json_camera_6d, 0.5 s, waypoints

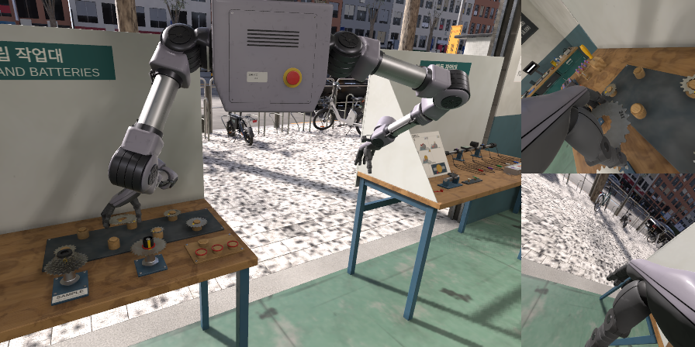R 457 -30 1402, -3 94 33, -14 -33 93, 96, tips 15 -12 123, 26 105 124, 5 106 125, -16 106 122, -40 102 103. L -471 165 1107, 0 95 30, 98 -7 21, 88, tips 15 -4 126, 26 -110 122, 5 -104 125, -16 -102 122, -39 -100 104. Base. Camera 666, 3 -94 -33
{"right": {"position": [0.457, -0.030, 1.402], "rotation": [-0.990, 0.022, -0.141, -0.141, -0.328, 0.934], "gripper": 0.096, "thumb": [0.015, -0.012, 0.123], "index": [0.026, 0.105, 0.124], "middle": [0.005, 0.106, 0.125], "ring": [-0.016, 0.106, 0.122], "little": [-0.040, 0.102, 0.103]}, "left": {"position": [-0.471, 0.165, 1.107], "rotation": [-0.220, -0.295, 0.930, 0.975, -0.071, 0.208], "gripper": 0.088, "thumb": [0.015, -0.004, 0.126], "index": [0.026, -0.110, 0.122], "middle": [0.005, -0.104, 0.125], "ring": [-0.016, -0.102, 0.122], "little": [-0.039, -0.100, 0.104]}, "base": [0.000, 0.000, 0.000]}

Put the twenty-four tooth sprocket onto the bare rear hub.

{"right": {"position": [0.456, -0.030, 1.402], "rotation": [-0.990, 0.021, -0.142, -0.141, -0.328, 0.934], "gripper": 0.096, "thumb": [0.015, -0.012, 0.123], "index": [0.026, 0.105, 0.124], "middle": [0.005, 0.106, 0.125], "ring": [-0.016, 0.106, 0.122], "little": [-0.040, 0.102, 0.103]}, "left": {"position": [-0.385, 0.188, 1.069], "rotation": [-0.536, -0.285, 0.795, 0.844, -0.174, 0.507], "gripper": 0.073, "thumb": [0.016, -0.023, 0.126], "index": [0.027, -0.103, 0.124], "middle": [0.005, -0.095, 0.126], "ring": [-0.017, -0.101, 0.122], "little": [-0.039, -0.100, 0.104]}, "base": [0.000, 0.000, 0.000]}
